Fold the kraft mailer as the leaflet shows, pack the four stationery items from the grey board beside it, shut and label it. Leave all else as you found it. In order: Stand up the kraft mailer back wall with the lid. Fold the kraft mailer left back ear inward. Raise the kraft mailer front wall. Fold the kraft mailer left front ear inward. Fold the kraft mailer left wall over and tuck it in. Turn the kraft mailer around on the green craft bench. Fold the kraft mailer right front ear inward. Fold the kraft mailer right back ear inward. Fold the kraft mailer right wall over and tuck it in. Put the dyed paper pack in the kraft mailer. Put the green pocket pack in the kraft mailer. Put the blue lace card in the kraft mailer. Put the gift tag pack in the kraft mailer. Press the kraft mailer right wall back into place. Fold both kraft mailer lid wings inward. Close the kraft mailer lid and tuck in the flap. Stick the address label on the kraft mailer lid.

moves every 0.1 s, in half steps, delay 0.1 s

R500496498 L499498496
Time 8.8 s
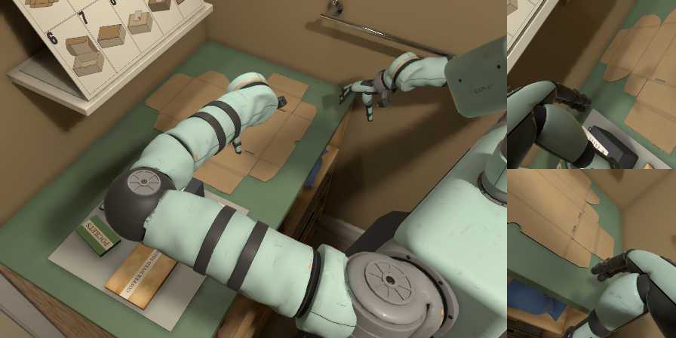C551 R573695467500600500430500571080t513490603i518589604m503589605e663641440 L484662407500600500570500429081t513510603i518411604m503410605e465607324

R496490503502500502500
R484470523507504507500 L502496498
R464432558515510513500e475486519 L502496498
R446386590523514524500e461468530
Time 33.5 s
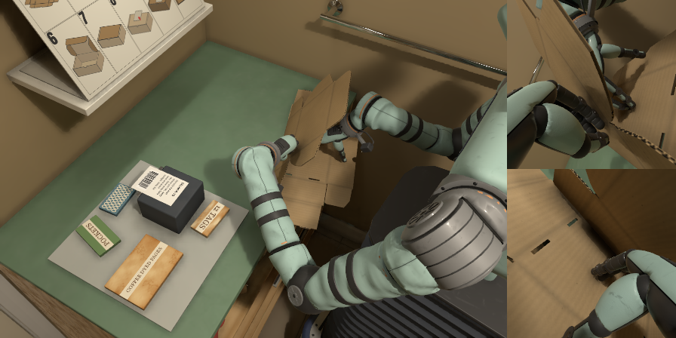C551 R553714440507600499403507525080t513490603i517588605m503590605e639697438 L524701431506587549428538441005t513470604i518454604m504451605e529689333

L511506502i501496502
Rm503493503 L504500501498502502500i501495502
Li501494502
hold
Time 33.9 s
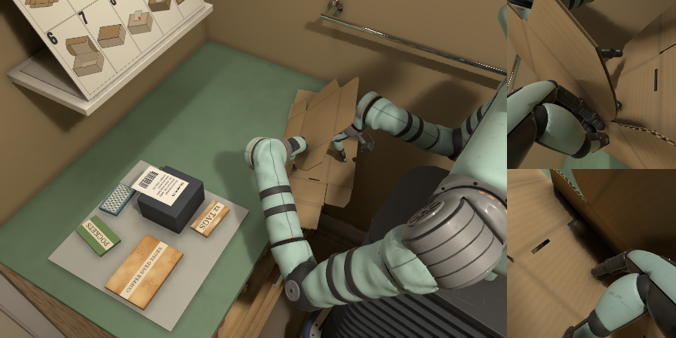C551 R553714440507600499403507525080t513490603i517588605m503591605e640697438 L527703431495589546420524445004t513470604i517455605m504451605e528688334

Rm502493502 Li501493502
Li501492502
Li501491502
Rm502492503
Li501491502
Li501490502
hold
Li501490502
hold
L494494501504496487500i501491502
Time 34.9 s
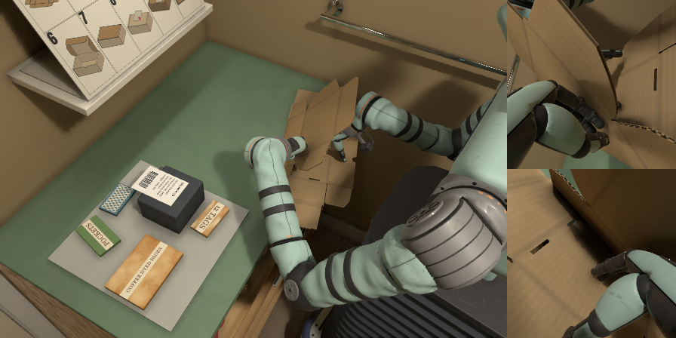C551 R553714440507600499403507525080t513490603i517588605m503590605e640697438 L527703431495589546420524445005t513470604i518452605m504451605e528688334

L482488499508488468500
L469484498511482453500e513508495
L463484499510480447500i501497501e512508500
L459488500508484448500i500500501e505502505
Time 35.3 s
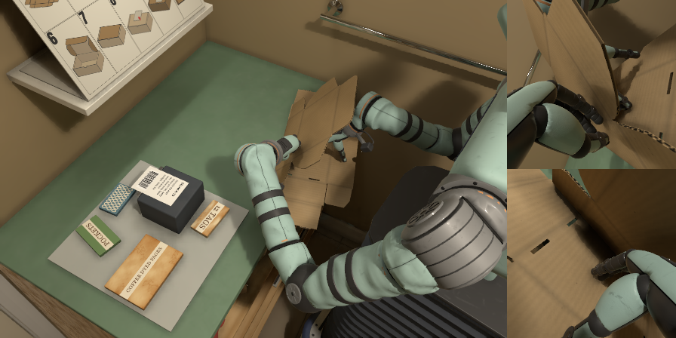C551 R553714440507600499403507525080t513490603i517588605m503590605e640697438 L525701431506587549428538442009t513470604i518446606m504451605e529689333

L460494502508486446500i500502500
L460498506506486446500i500504500
L460502506504484446500i500504499
Rm502491503 L462506505500480449500i499504499
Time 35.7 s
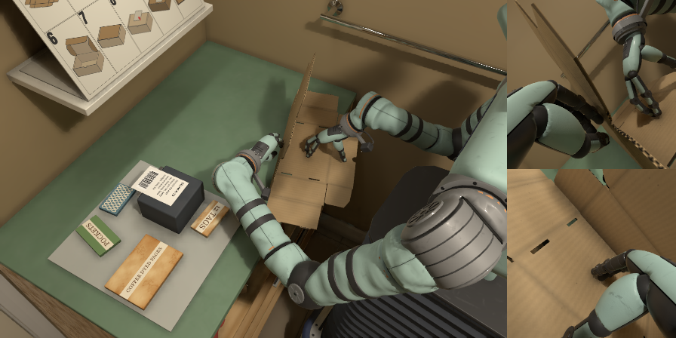C551 R553714440507600499403507525080t513490603i517588605m503590605e640697438 L516699432537573557461568438008t513470604i518446607m504451605e530688336

L464510505496478450500i499504499
L472508505497482462500
L488502502499490482500i500502499
L498500500
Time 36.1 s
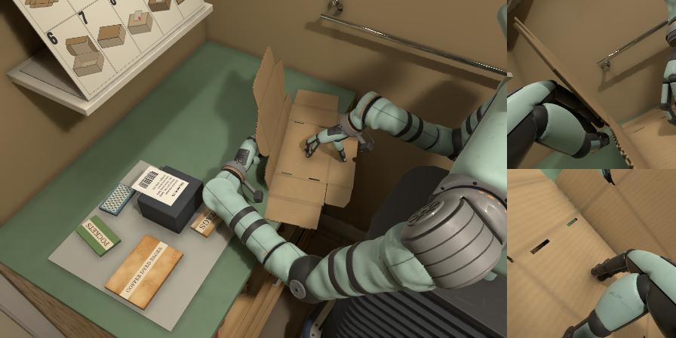C551 R553714440507600499403507525080t513490603i517588605m503590605e640697438 L509701433552558563496575434006t513470604i518451606m504451605e531688338

hold
L500498500
L489502486498502502500
L468510461497502505500
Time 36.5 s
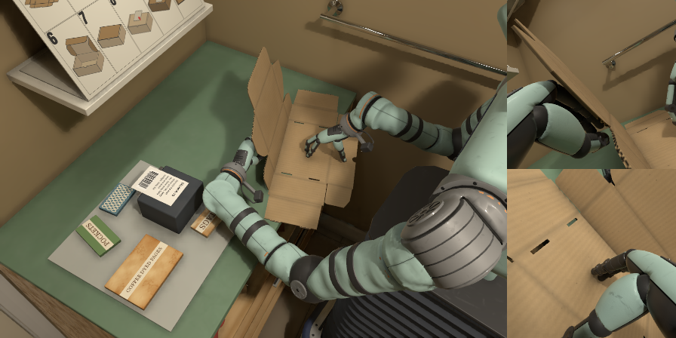C551 R553714440507600499403507525080t513490603i517588605m503590605e640697438 L508701433553557563498575434006t513470604i518452605m504451605e531689338

L463516454495504515500
L471516467488508531500
L480514479484510542500
L482514483482512544500
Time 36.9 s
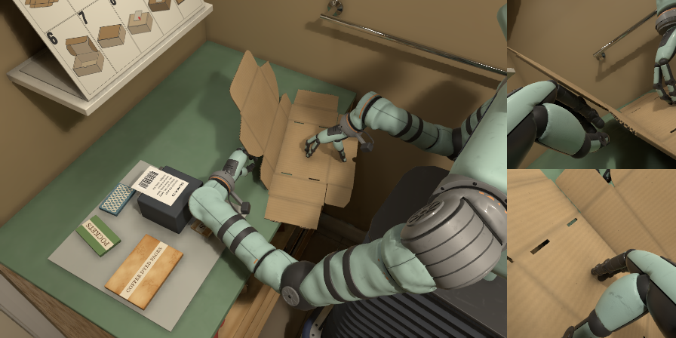C551 R553714440507600499403507525080t513490603i517588605m503590605e640697438 L501705425545569557484569429006t513470604i518452605m504451605e526687334

L489520486484510542500
L500526492486508535500
L517526484490506524500
L538520466498500509500
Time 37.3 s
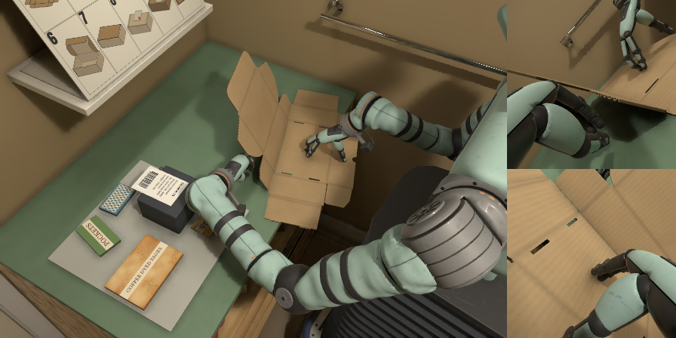C551 R553714440507600499403507525080t513490603i517588605m503590605e640697438 L499711422526585546461553425006t513470604i518452605m504451605e523685332

L555514459506494499500
L565506467509490496500
Rm502491502 L568494485513486493500
L566478506515480491500i500499501
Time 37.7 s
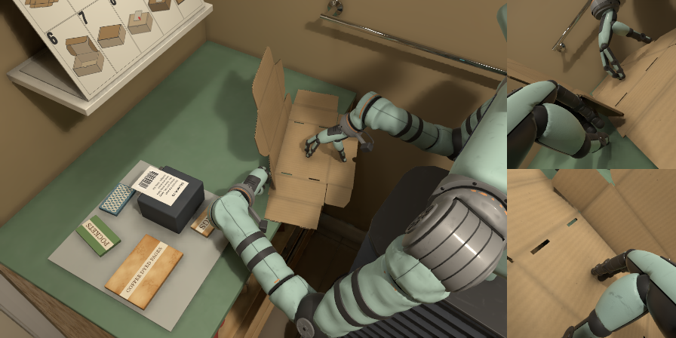C551 R553714440507600499403507525080t513490603i517588605m503590605e640697438 L511713414522583551465555425006t513470604i518452605m504451605e533691320

L560470527517476493500
L553474545517472495500e573524508
Rm503491503 L542482557513470495500e554516514
L527492566508468498500e532510520
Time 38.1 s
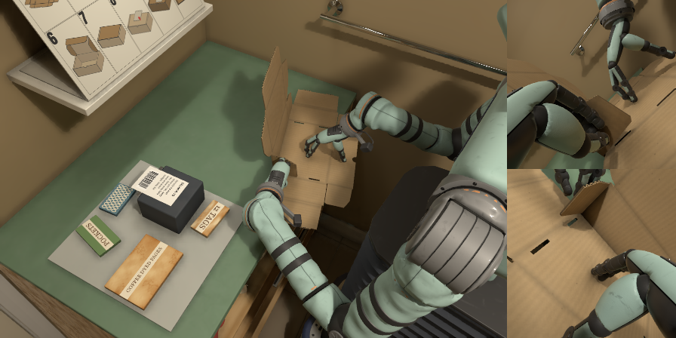C551 R553714440508600499403508525080t513490603i517588605m503590605e639697438 L523708422515576564483566427005t513470604i518452606m504453605e549698318

L510504571502470500500i500500499e508504529
L491518569500478500500e482496536
Rm502489503 L483520550500486500500m500498501e475492529
L488510523
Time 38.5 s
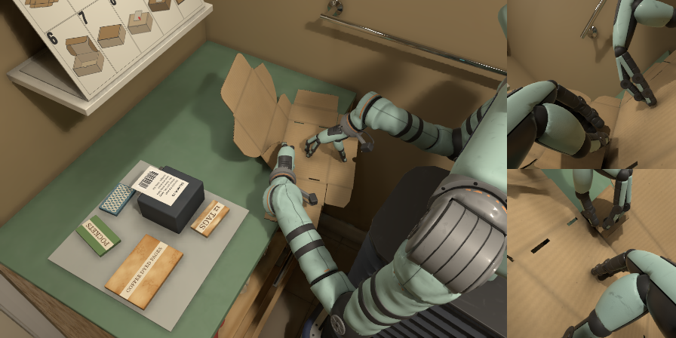C551 R553714440507600499403507525080t513490603i517588605m504591605e639697438 L524710436503574567497567426005t513470604i518452605m504453605e551698324

L495502505
L498500500500500502500m499498500
hold
hold
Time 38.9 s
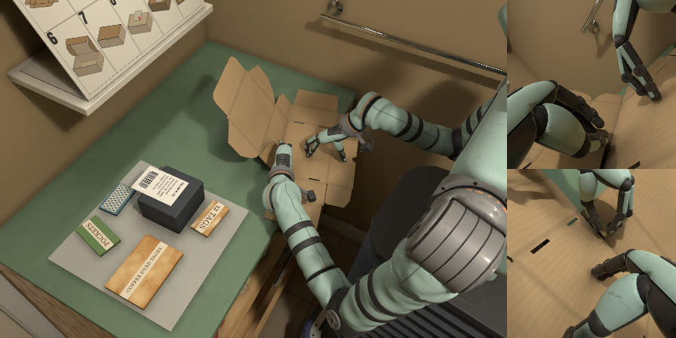C551 R553714440507600499403507525080t513490603i517588605m504590605e639697438 L523711438502574567498567426006t513470604i518452605m503451605e549698326

L505492483500504500500e486498478
L515478450500512500500
L510478427498524500500m500501500
Rm502489504 L490490416496536499500
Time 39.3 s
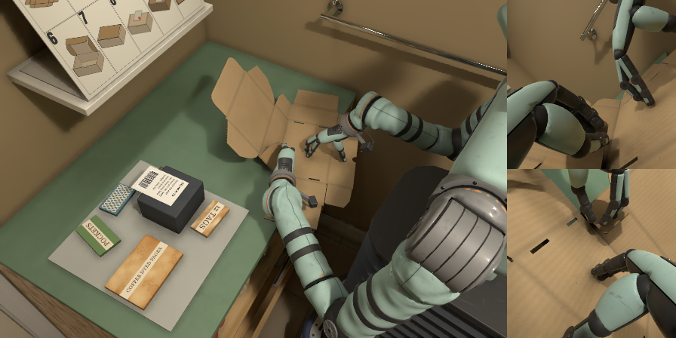C551 R553714440507600499403507525080t513490603i517588605m504590605e639697438 L525708431505574567493567426006t513470604i518452605m503450605e547697320

L479498435496532499500
L486498470500518500500m501501500
Rm502489503
hold
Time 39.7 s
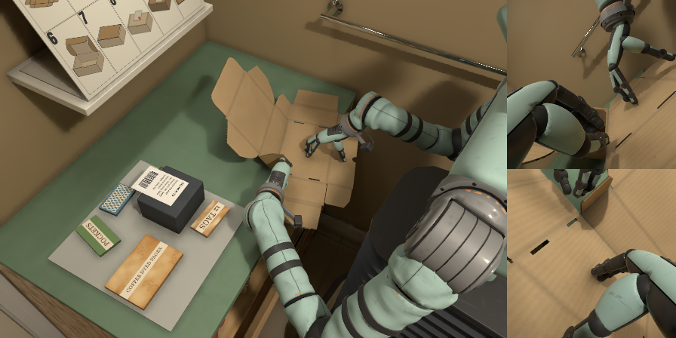C551 R553714440507600499403507525080t513490603i517588605m503590606e639697438 L522708420517575564480566428006t513470604i518452605m503452605e537692309

hold
Rm502489502
R504510499 L506482497
R504488499 L517446491
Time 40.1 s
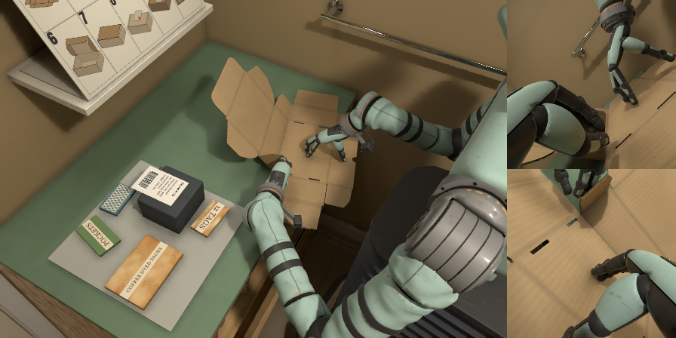C551 R553714440507600499403507525080t513490603i517588605m503590606e639697438 L523708420517575564480566428006t513470604i518452605m504452605e537692310

R515476503498500500500t500504501i500495500m500492500 L528432499490496500500e479486488
R537476513507504525500t500510501i500489500m499494498 L537450521476488501500e477490519
R555484522515506546500t500512501i500490500m499493498 L540468541464480503500e484500556
R564488526517506556500t500512500i501493499m499490499 L538478552456476504500e493508589
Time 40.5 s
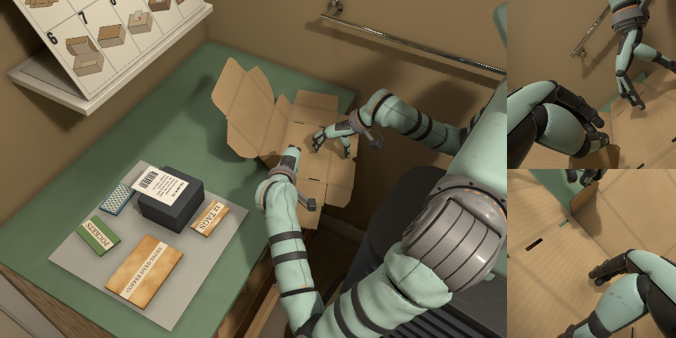C551 R557710442496600502404496527069t513497605i517579606m504579606e645697438 L528697422513583554484556419006t513470604i518452605m504452605e533690309

R564490526517506558500t500510500i501493500m499495500 L528494560454474505500
R560492527519506557500t500504500i500496500m500496500 L511518569458474504500
R556496524519506557500t500504500i500496500m500498500 L499538569462476503500
R553504520520504559500t500505500m500498500 L494552566464480503500e500480594
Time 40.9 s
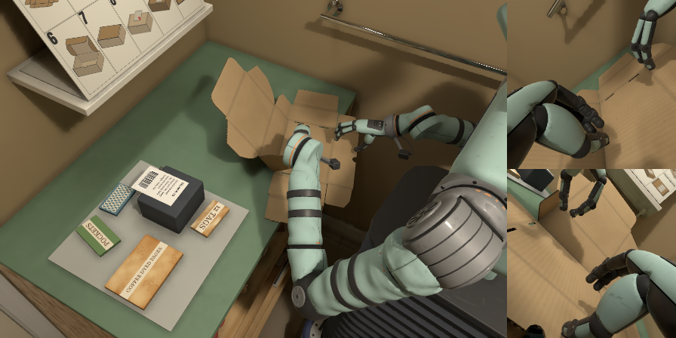C551 R569708449456588516416453528052t513507605i518571606m503571605e678690434 L533699435503596526499526404006t513470604i518452605m504452605e532691330

R547520511521504559500t499500500i500499500 L495558550474486503500e490476565
R536546499521506557500t500503500i500497500m500498500 L498562523488492502500e496490521
R513554493515506548500t500499500i500499500m500501500 L498558502
R477538498509504527500m500501500 L499546494
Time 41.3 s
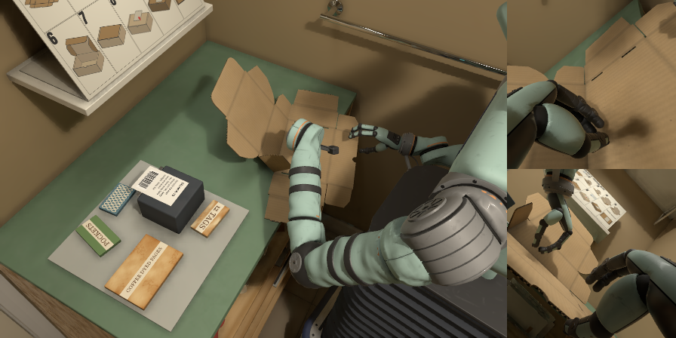C551 R577714452425560529444420521047t513510605i518569606m503569605e687687408 L532712444499599511508511401006t513470604i518452605m504452605e531687344

R463520507i500501500m500501500 L500528498e495500493
R477508506 L500522500e491498494
Lt500502502
hold
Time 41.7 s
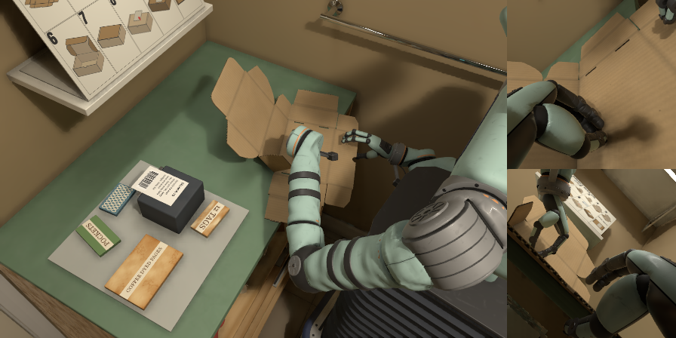C551 R571718452421553532451415519048t513509605i518569606m503570605e678691402 L532715443499599511508511401003t512468603i518452605m504452605e530687343

Lt501503502
Lt501504502
hold
R495500505
R493502507 Lt502505502
R495502507 Lt502506502
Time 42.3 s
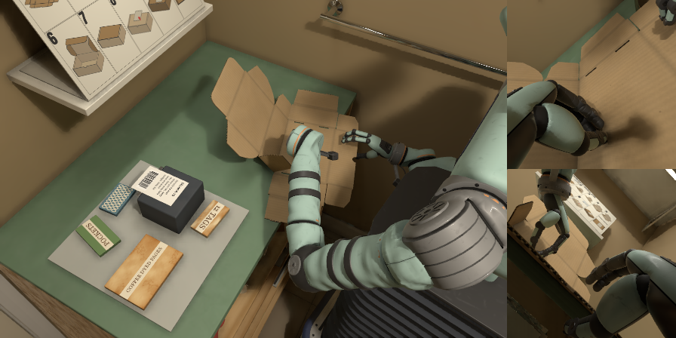C551 R572718452421553532451415519048t513509605i518569606m503570605e678692403 L532715443499599511508511401003t512467604i518452605m504452605e530687343

hold
Lt502506502
hold
R497498505 Lt502507502
R495476505496500491500
R491450506490500480500
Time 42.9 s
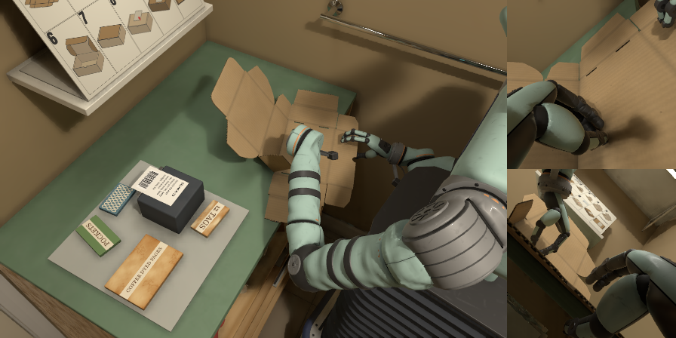C551 R571718453421553531451415519048t513509605i518569606m503570605e677692403 L532715443499599511508511401004t512468604i518452605m504452605e530687344

R483440509486500470500 Lt502508501
R472442512485500464500
R460448514484500460500t500503500
R452456515484500460500t500505500 Lt503509502
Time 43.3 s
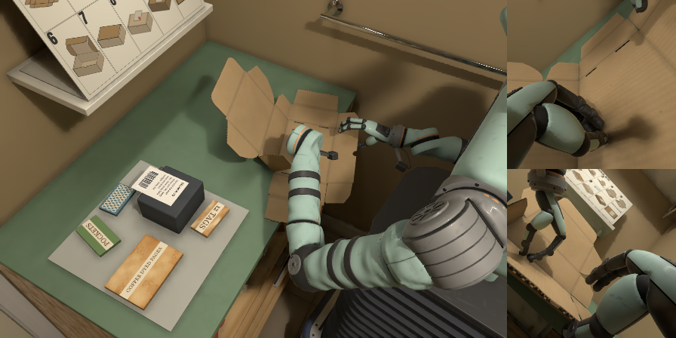C551 R568707454434571526435429526052t512505604i518570606m503570605e682690419 L532715443499599511508511401004t512468604i518452605m504452605e530687344

R444468517486500460500t500506500 Lt503508503
R438476518487500462500t500508500 L498522498
R436488516487500466500t501510500 Lt504509503
R436500516488500470500t501511500
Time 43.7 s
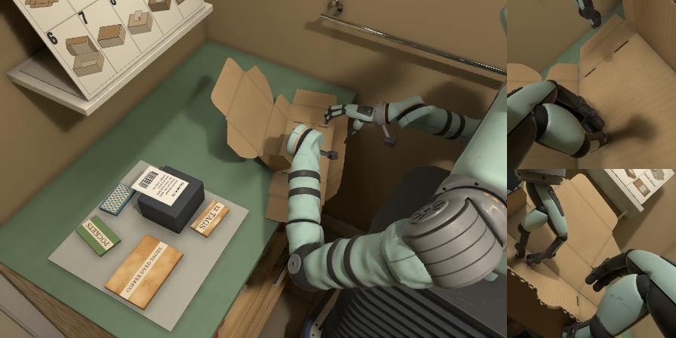C551 R558701457457589517418454533054t512503604i518570606m503570605e667692442 L532715443499599511508511401004t512468604i518452605m504452605e530687344

R438512516492500477500t502512500
R442520515493500485500t502511500 Lt504510503
R461516511497500493500t502511500 Lt504511503
hold
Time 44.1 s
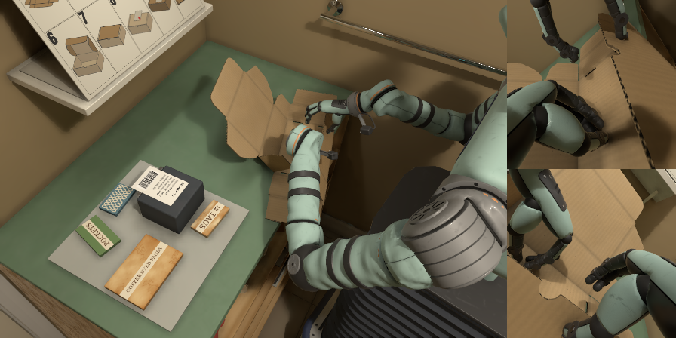C551 R546703459473596511411471535051t512507604i518570606m503570605e648693449 L532715443499599511508511401004t513468604i518452605m504452605e530687344

Rt502509500
hold
Lt503512502
Rt501506499
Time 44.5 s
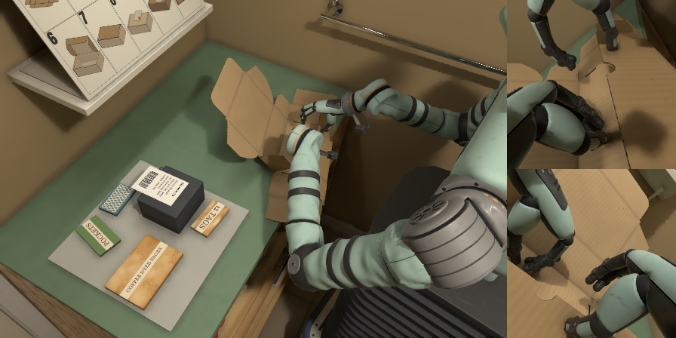C551 R545704460474596510411472535046t513511605i518570606m503570605e646693449 L532715443499599511508511401004t513468604i518452605m504452605e530687344

Rt501505499
Lt503513503
Rt501504500
Rt501503500
hold
Rt501502500
Lt503513503
R500502502t501501500 Lt503514503
R528490495504500509500
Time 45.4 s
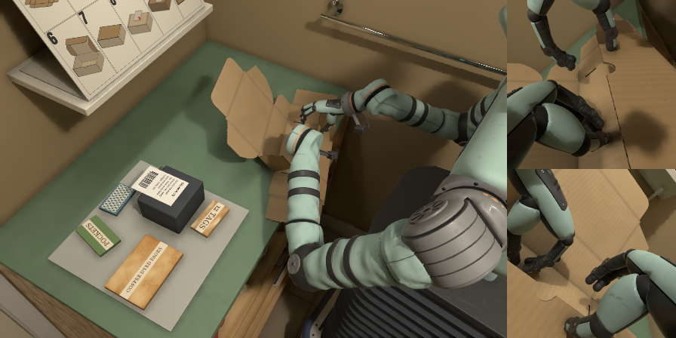C551 R545704460474596510411472535046t513511604i518570606m503570605e646693449 L532715443499599511508511401004t513469604i518452605m504452605e530687344

R561478488508500519500t501500500
R580488483510500533500
R582504480514500542500t500499501
R556506485512500530500t500498500
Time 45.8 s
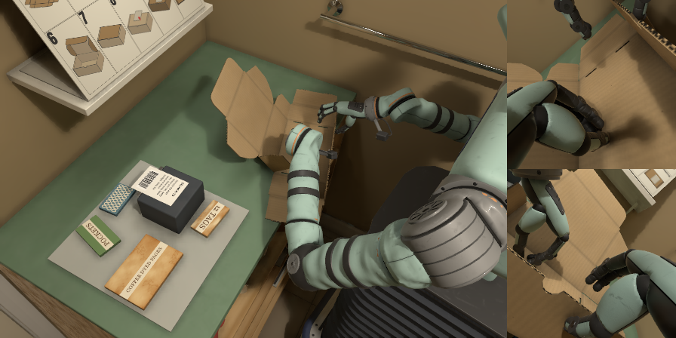C551 R557701457458589516417455533046t514511604i518570606m503570605e662693444 L532715443499599511508511401005t513469604i518452605m504452605e530687344

Rt499498500
hold
hold
Lt504515502
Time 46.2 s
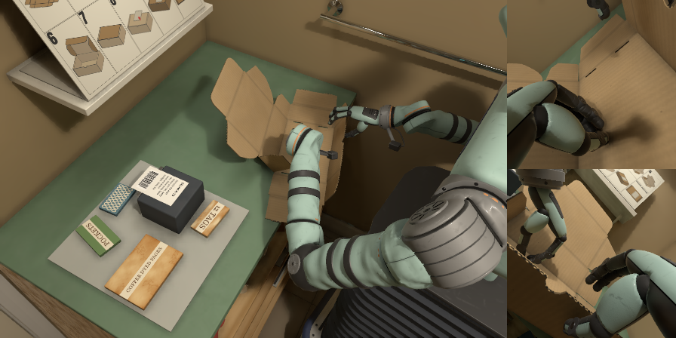C551 R562701455450584520422446531048t513509605i518570606m503570605e674691436 L532715443499599511508511401004t513469604i518452605m504452605e530687344

Rt500498500i500501500m500501500
R478502502495498485500t500496500i500503500m500503500
R447506502489496465500t500499500i500501500m500501500 Lt503514503
R443508499487492454500t500494500i500506500m500505500
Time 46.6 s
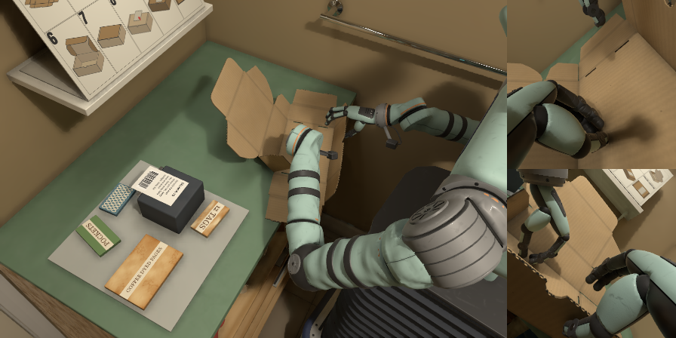C551 R559702456456588517418453532052t513507605i518571606m503572605e671692439 L532715443499599511508511401005t513469603i518452605m504452605e530687344

R456508492484492450500t500499500i500502500m500501500
R473508489484492450500t501494500i500506500m500506500
R485510487484492450500t501498500i500502500m500502500
R491514483484492450500t501493500i500507500m500507500
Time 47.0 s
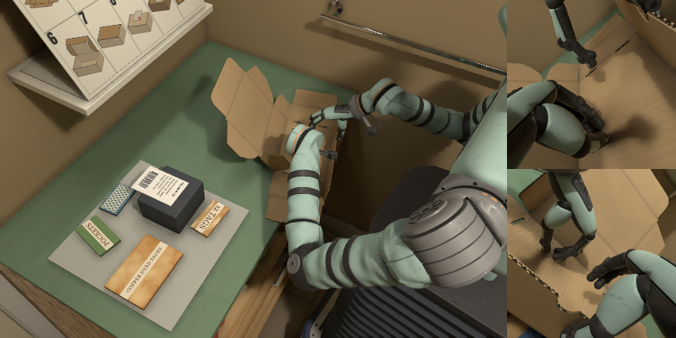C551 R552705453491599505405490530063t512500604i518576606m503576605e648693449 L532715443499599511508511401005t513469604i518452605m504452605e530687344

R497516482485492452500t501493500i500506500m500507500 Lt504513503
R501518484485492454500t501494500
R503520483485494456500
R504526489490496469500 L501506494
